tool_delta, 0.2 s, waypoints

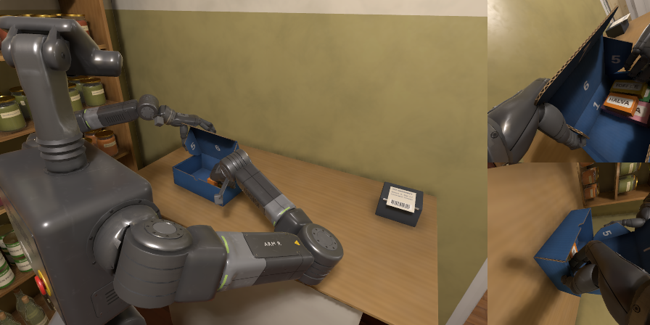R -45 542 802, 35 79 51, -84 2 54, 4, tips 14 36 124, 17 54 125, 4 54 125, -12 51 122, -27 51 109. L -162 450 960, 33 94 11, -89 35 -29, 96, tips 16 9 122, 21 -106 124, 4 -106 126, -13 -107 122, -28 -104 102. Base. Camera 1469, 0 49 87, 100 -1 0

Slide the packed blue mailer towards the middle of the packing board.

R501488501500500501496t505532484i502484493m501490495r501494497l500500500 L500500500500500500500t501499500i500500501m500500500r500501500l500500501 B500500500
